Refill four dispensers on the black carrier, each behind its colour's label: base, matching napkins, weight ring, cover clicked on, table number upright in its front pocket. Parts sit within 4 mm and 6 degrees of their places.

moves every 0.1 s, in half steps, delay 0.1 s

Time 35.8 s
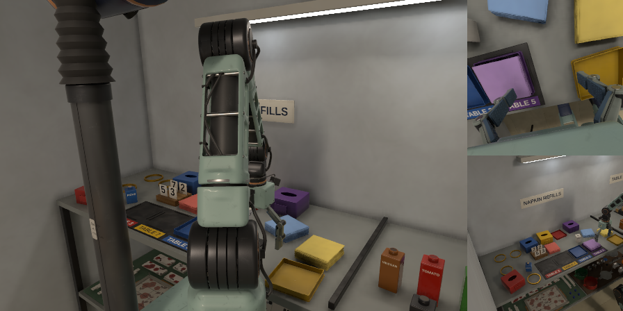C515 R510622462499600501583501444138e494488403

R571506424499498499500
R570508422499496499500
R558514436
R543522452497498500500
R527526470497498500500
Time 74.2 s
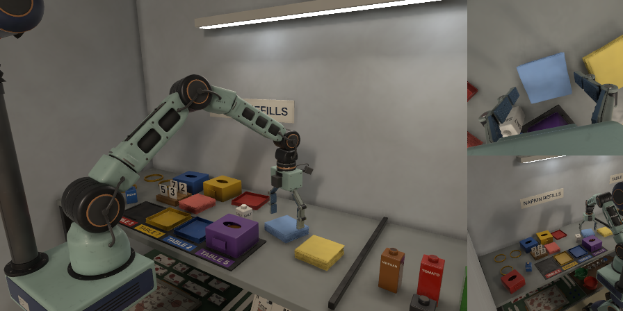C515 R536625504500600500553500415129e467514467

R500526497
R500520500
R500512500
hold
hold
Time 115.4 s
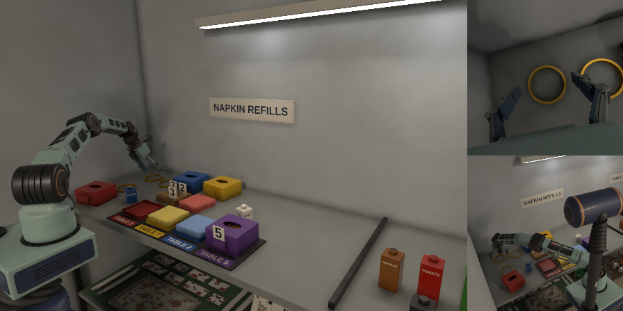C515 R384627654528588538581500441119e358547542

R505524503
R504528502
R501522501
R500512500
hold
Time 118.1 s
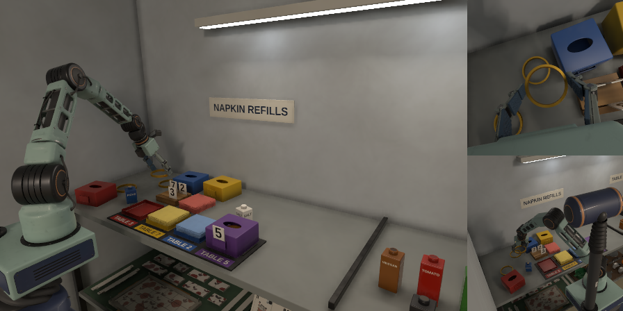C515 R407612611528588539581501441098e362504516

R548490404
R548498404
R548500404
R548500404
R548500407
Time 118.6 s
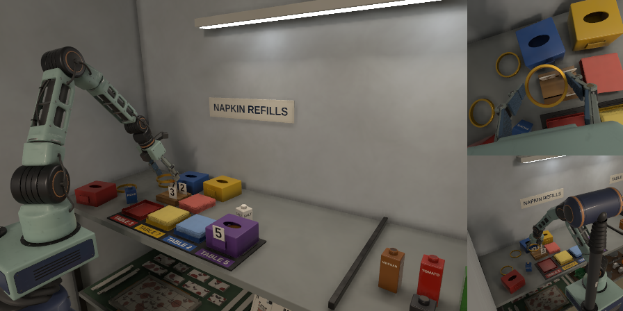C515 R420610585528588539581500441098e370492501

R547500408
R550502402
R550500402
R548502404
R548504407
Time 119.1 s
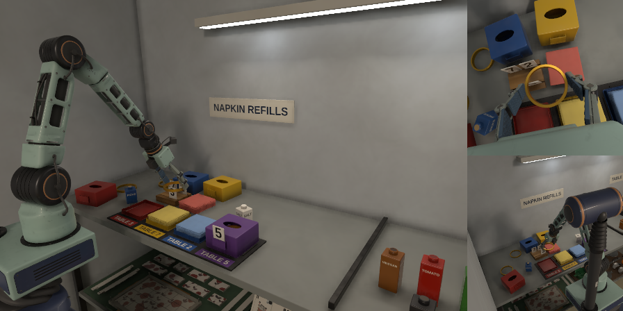C515 R433610559528588539581500441098e379485484

R548506406e527490446
R550508402e524494449
R548510404e523496450
R550510402e523498453
R551510404e522500456
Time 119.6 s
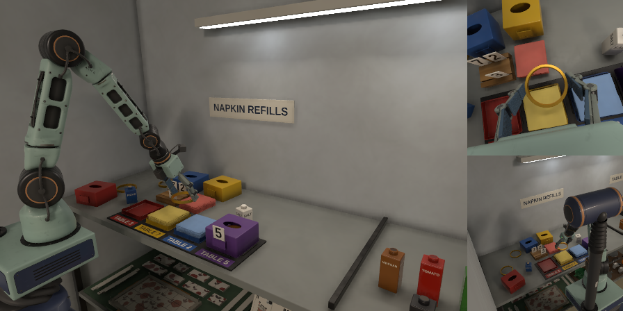C515 R446612534528588539581500441098e386483469

R550512402497500500500
R547512405
R540518419
R531524435
R519526461
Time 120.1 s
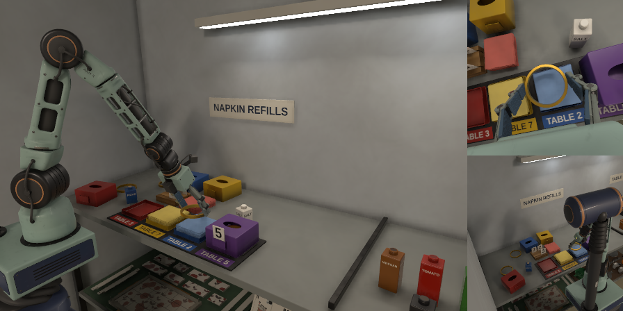C515 R458616510527588538581500441098e392484458

R508522479
R503512492
hold
hold
hold
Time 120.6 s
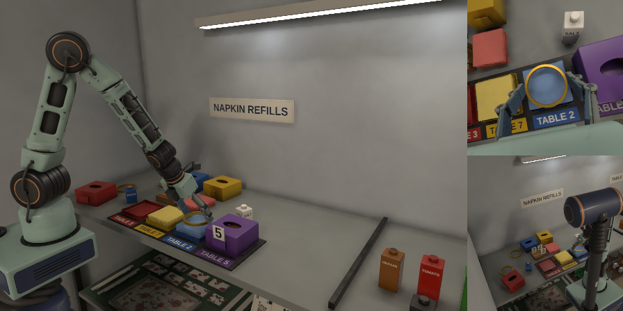C515 R460620506528588538581500441098e398486453

hold
R500508500
R500516500
R500516500
R500512500
hold
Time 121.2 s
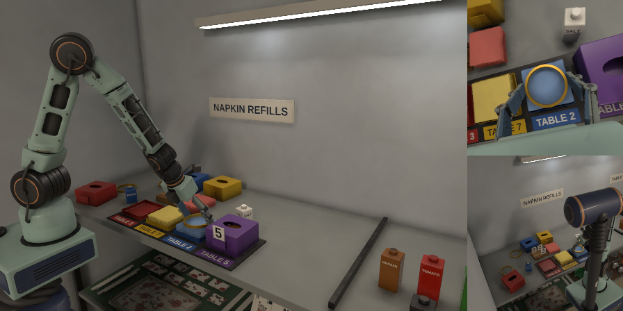C515 R461622506528588538581500441098e401487452

R500502500
hold
hold
R500500500501500501512
hold
R500500500500500500500
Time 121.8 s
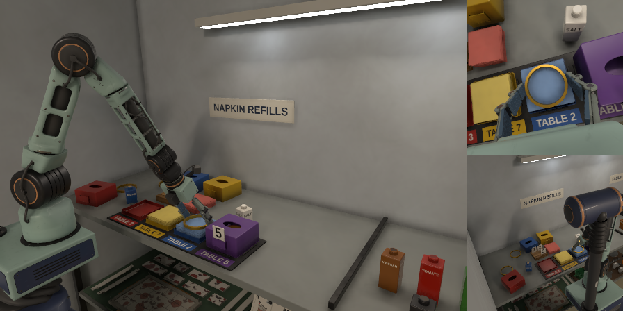C515 R460623506528588538581500441098e403488450

hold
hold
hold
R500484500
R500468506
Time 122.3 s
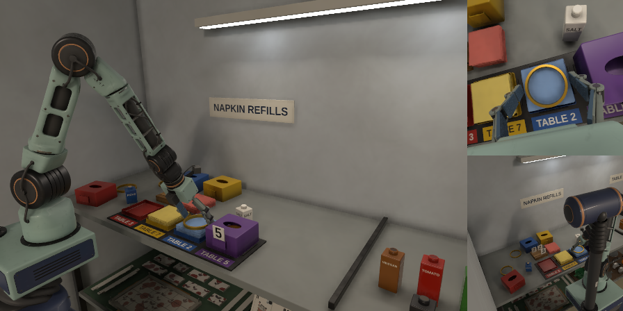C515 R460623506527588538581500441110e403488450

R496458522499500501500
R492462545497500503528
R487474573494498502500
R483488595494498502500
R482496607496498504500
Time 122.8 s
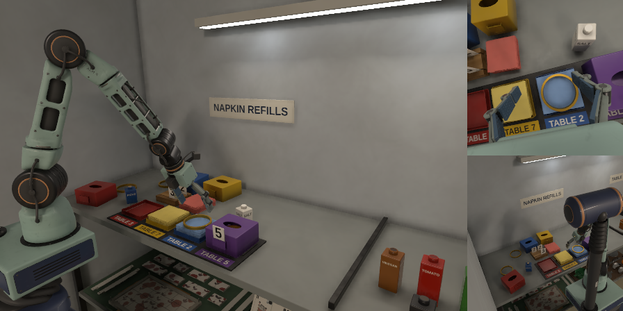C515 R458614518526590536581500442126e392484462

R479496612494498505500
R478496613494496505500
R476496612494496505500
R478496611493498504500
R478496611494498502500
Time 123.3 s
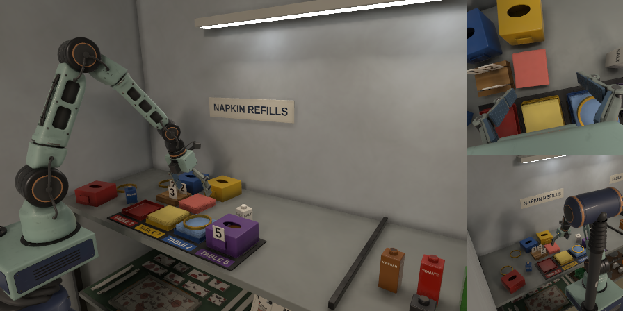C515 R453613548520593530583500444138e391487481

R479496609496498504500
R480496606496498504500
R479498609496496504500
R478498611496496504500
R481498608494498505500
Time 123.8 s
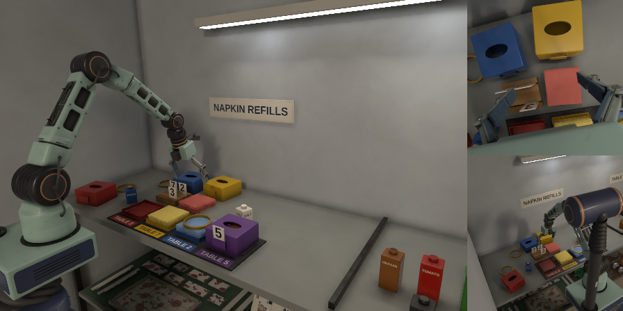C515 R447612577516595525584500446138e390496500

R481498608493498504500
R481500608494496502500
R481500608497496503500
R485508591497498503500
R487516570499498501500
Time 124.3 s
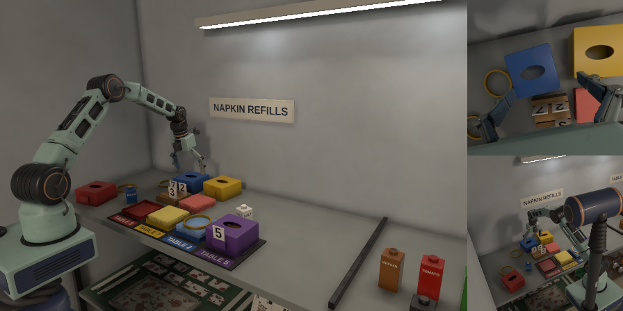C515 R441612606512598519585500448138e392512519

R493522546
R497520521501500501500
R499510508
hold
hold
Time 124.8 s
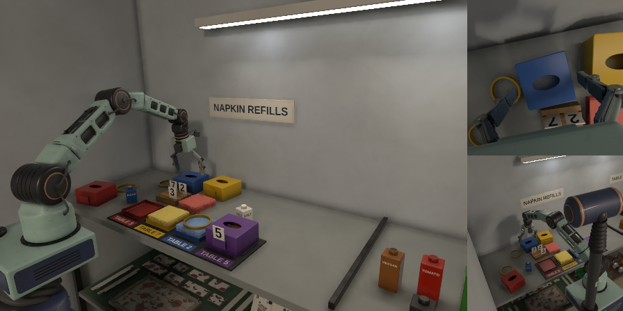C515 R440617614511598517586500448138e393524527

hold
hold
R501508499
R501518499500498500500
R501530499
R500536500
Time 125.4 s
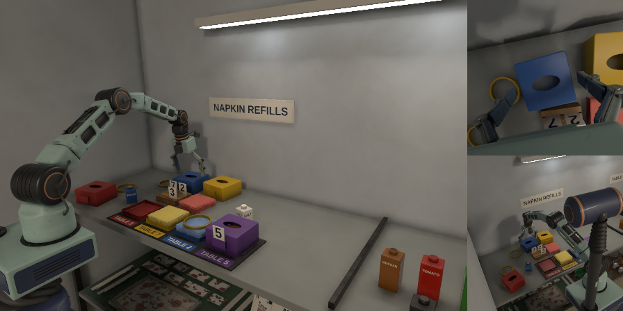C515 R440618614510598518586500449138e393524527

R500530500
R499518499
R500508500
R500502500
hold
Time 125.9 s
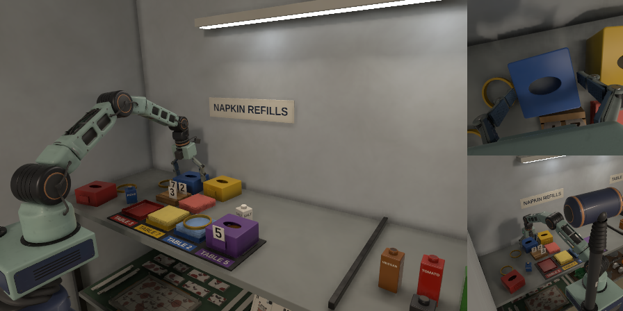C515 R440625614510598518586500449138e394526528

R500500500500500500482
R500500500
hold
hold
hold
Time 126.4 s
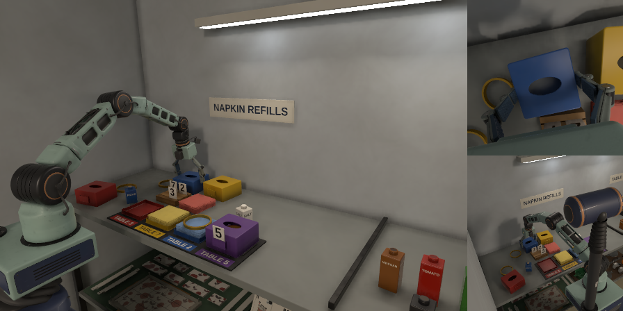C515 R440625614510598518586500449124e394526528

hold
R500500500500500500495
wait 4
R500484500
R500466500
R500440494
R502424485
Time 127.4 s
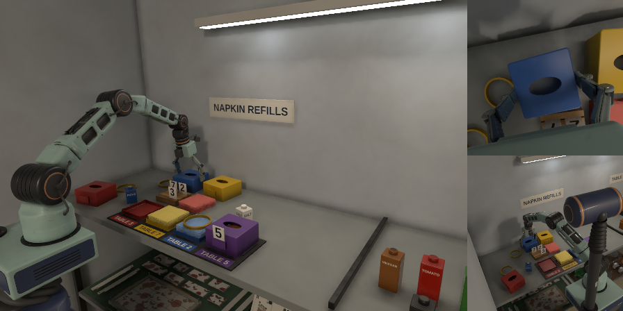C515 R440621614510598518586500449124e394525528

R508424461
R512436436500502500500
R515460414
R517476402497502500500
R520488396497504500500
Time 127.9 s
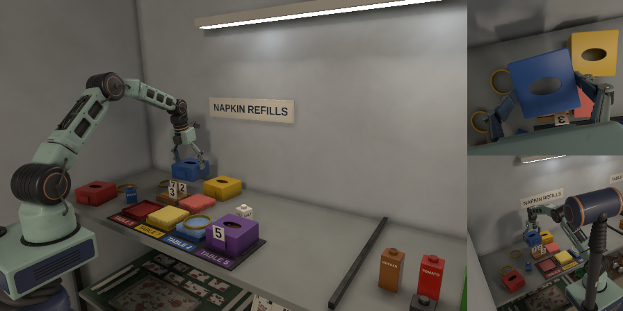C515 R442604601511598519586500448124e392509516

R522496395
R519500398499502501500
R519500395499502501500
R517500396499504501500
R519502398
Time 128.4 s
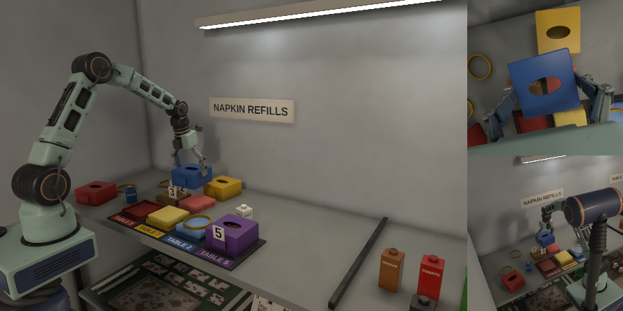C515 R448603573511598518584500446124e391495499

R519504398
R519504395499502501500
R520504396500504500500
R519504395
R519506395497504500500
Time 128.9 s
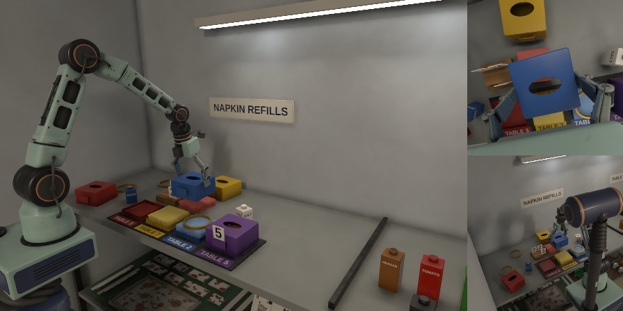C515 R453604545512598518583501444124e389488484

R520506396
R519506398499502501500
R517506399499502501500
R515512412
R512520433497502500500
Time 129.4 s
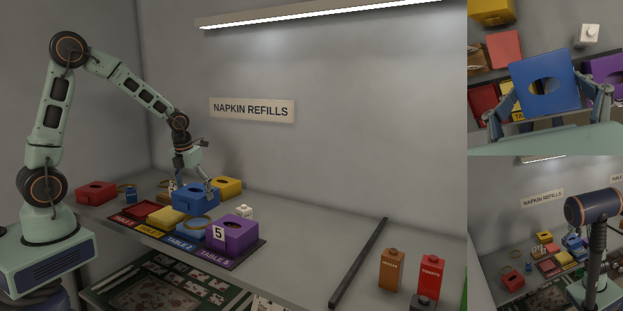C515 R459606517512598518582501442124e388484472

R508524458
R503520479500502500500
R501512492
hold
hold
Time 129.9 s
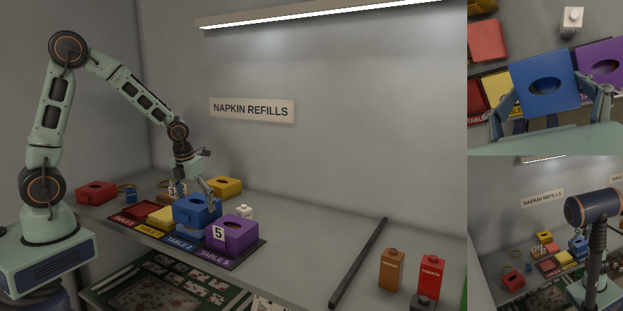C515 R460611506512598517581500441124e390484470

hold
hold
R501508501
R500520500
R500530500
R500536500
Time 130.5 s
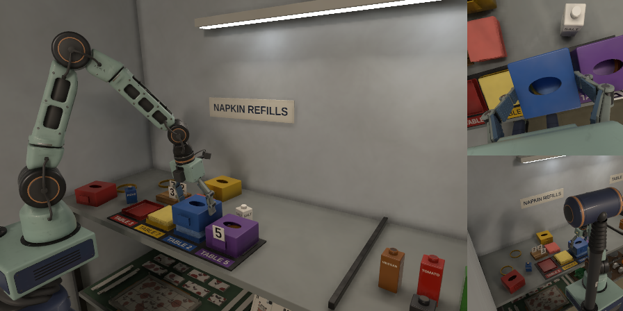C515 R461614506512598517581500441124e392485471

R500534500
R499528499
R497522500
R501516501
R501508501
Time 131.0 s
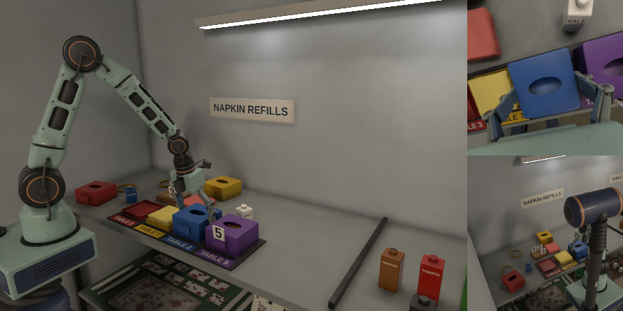C515 R460622506512598517581500441124e397487474

hold
hold
R500500500
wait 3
R500500500500500500510
hold
hold
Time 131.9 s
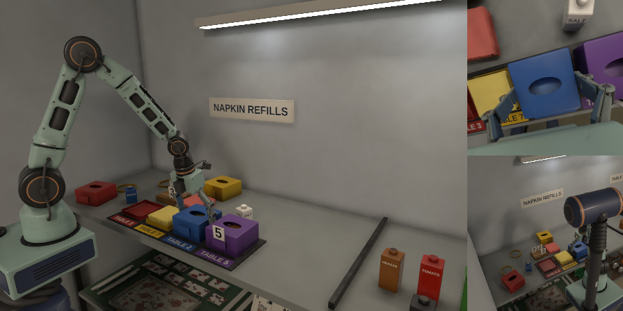C515 R460622506512598517581500441129e397487474

hold
hold
R500480500
R503454500
R504452504
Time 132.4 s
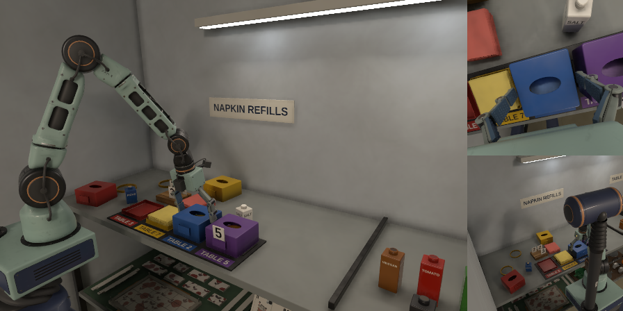C515 R460619506512598517581500441134e396487473

R506466510
R506482510
hold
hold
R500500500500500500460
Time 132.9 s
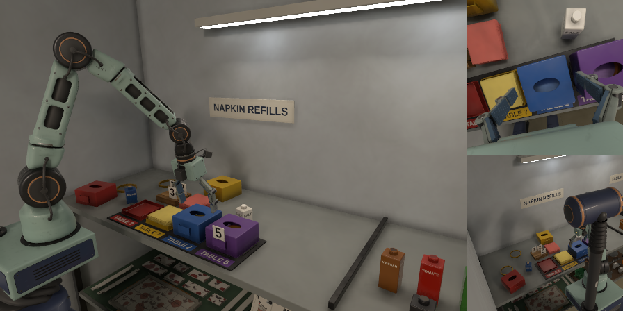C515 R462612508512598517581500441134e392485472

R500500500500500500460
R500500500500500500460
R500500500500500500463
hold
hold
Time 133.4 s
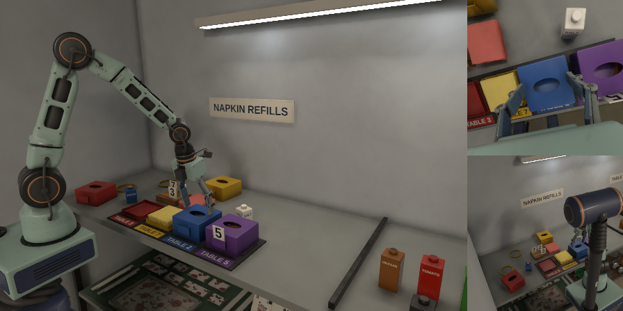C515 R462612508512598517581500441091e392485472

hold
R500506500
R500512500
R500516500
R500516500
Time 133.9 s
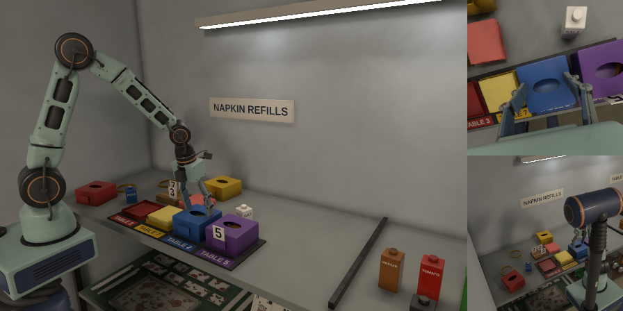C515 R462614508512598517581500441088e393485472

R500522500
R500526500
R500526500
R500526500499500501497
hold
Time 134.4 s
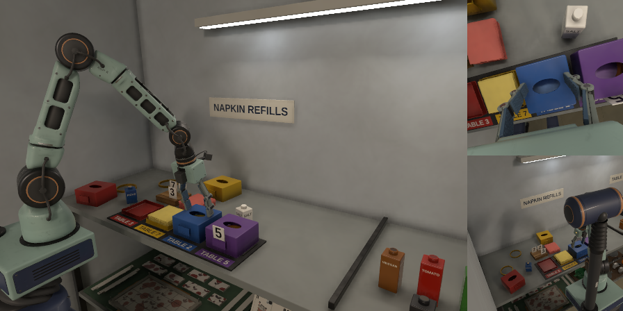C515 R462614508512598518581500441090e394486473

hold
hold
hold
R500510500499500499510
R500496503499498499509
R498476513499492501500
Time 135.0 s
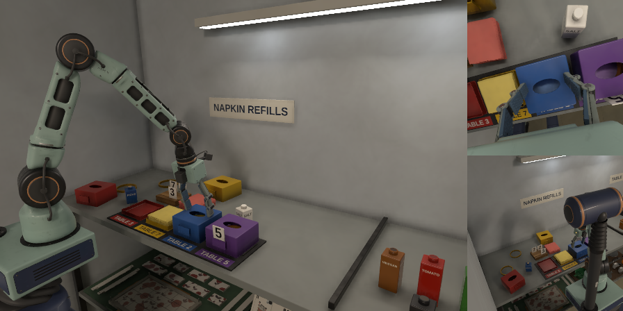C515 R462614508512598517581500441097e393486473

R494462527499480501522
R493476549496462501500
R489496569493448504500
R488512580491440502500
R487516584491434502500
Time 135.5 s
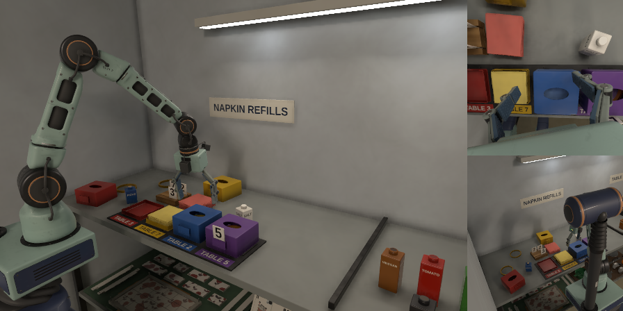C515 R459610520505599515595500470122e394486475

R485518586491434502500
R485520586492434499500
R485520586492434497500
R487518584492434497500
R488520586492434497500
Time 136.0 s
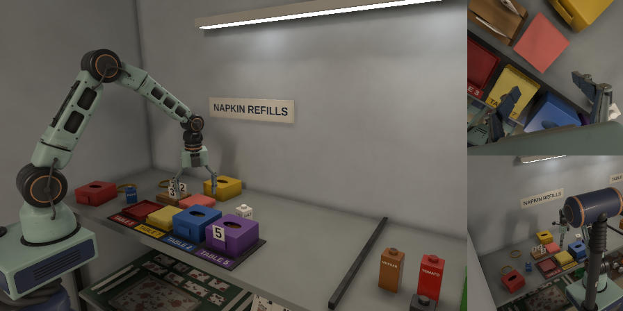C515 R455615543498600507595500532122e403494488

R488522580493438495500
R489526572496446496500
R493532555496458496500
R495530534499474496500
R498524515500488497500
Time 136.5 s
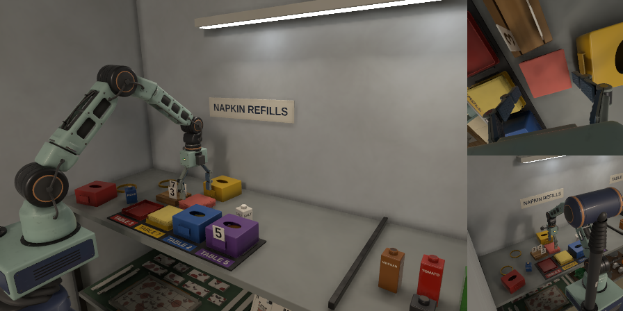C515 R453622561499600499568501574122e408505501

R498512504
hold
hold
hold
hold
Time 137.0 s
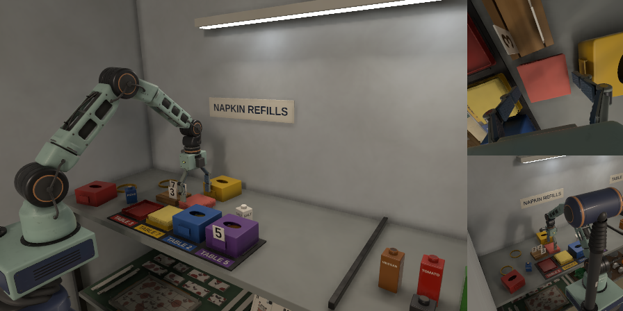C515 R452624563500600500566500575122e409507503

R504506499501502501500
R504514499
R504522499
R500526500
R500522500
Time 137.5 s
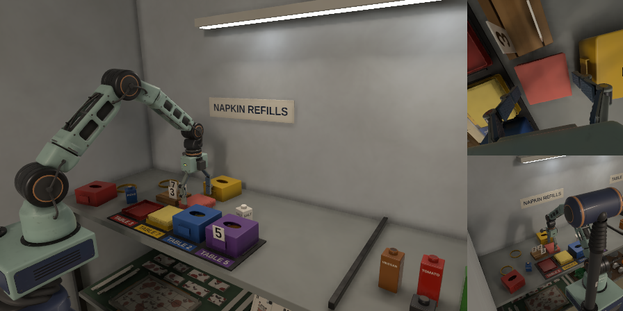C515 R453628562500600500566500575122e410508503

R500514500
R500506500
hold
R500500500500500500480
hold
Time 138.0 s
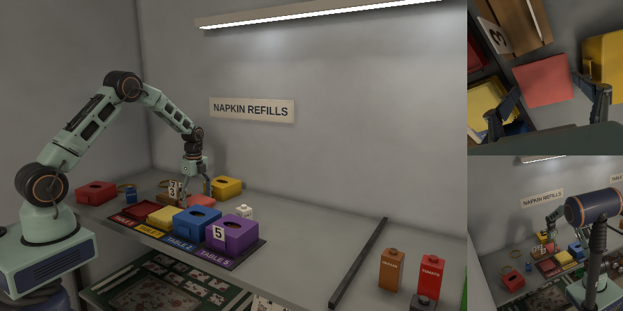C515 R453630562500600500566500575122e411510504

hold
hold
hold
R500502500500500500497
hold
